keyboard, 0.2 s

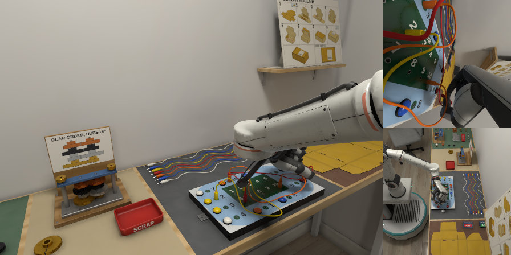R 340 352 619, 83 55 -2, 3 -1 100, 0, tips 24 53 155, 26 77 157, 9 63 93, -14 60 84, -31 58 76. Base. Camera 419, -1 31 95, 100 3 0

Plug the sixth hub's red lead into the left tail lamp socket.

> f1 w1 middle 0 0 1
